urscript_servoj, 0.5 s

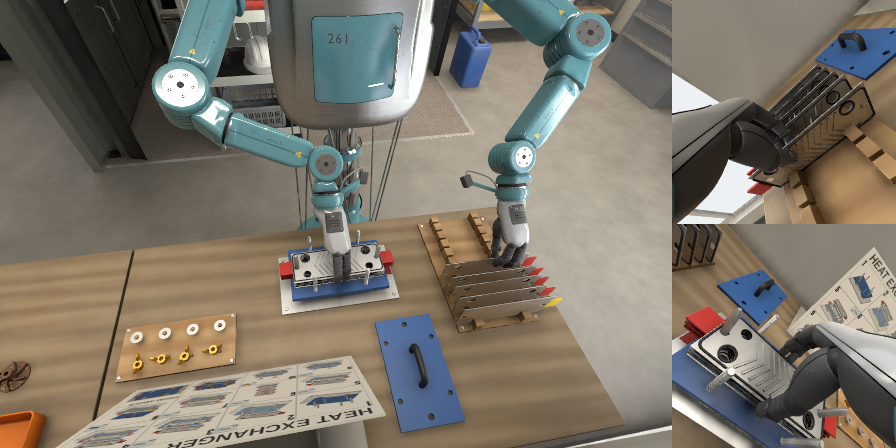R joints 65 27 -99 94 23 -66 87, 485 -98 80, 0 -3 -100, 100 1 0, 71, tips 15 4 125, 24 90 126, 6 90 125. L joints 64 48 -99 92 18 -44 83, 527 263 78, 11 0 -99, -99 -1 -11, 3, tips 15 -42 124, 24 -60 125, 7 -60 125. Torso joints 459. Base. Camera 885 -176 733, -61 11 -79, 16 99 2
servoj([1.1327, 0.4695, -1.7307, 1.6412, 0.4060, -1.1558, 1.5212]) # right
rq_move(66) # right
set_thumb([0.015, 0.004, 0.125]) # right
set_index([0.024, 0.090, 0.126]) # right
set_middle([0.006, 0.090, 0.125]) # right
servoj([1.1218, 0.8406, -1.7247, 1.5997, 0.3124, -0.7610, 1.4540]) # left
rq_move(247) # left
set_thumb([0.015, -0.042, 0.124]) # left
set_index([0.024, -0.060, 0.125]) # left
set_middle([0.007, -0.060, 0.125]) # left
set_torso([0.459])
set_base([0.000, 0.000, 0.0000])

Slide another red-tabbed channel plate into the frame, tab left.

servoj([1.1331, 0.4704, -1.7303, 1.6441, 0.4067, -1.1575, 1.5207]) # right
rq_move(105) # right
set_thumb([0.015, 0.008, 0.125]) # right
set_index([0.024, 0.088, 0.126]) # right
set_middle([0.006, 0.088, 0.125]) # right
servoj([1.1399, 0.8440, -1.7296, 1.6081, 0.3473, -0.7699, 1.4309]) # left
rq_move(255) # left
set_thumb([0.017, -0.058, 0.117]) # left
set_index([0.023, -0.050, 0.122]) # left
set_middle([0.006, -0.050, 0.121]) # left
set_base([0.000, 0.000, -0.0001])
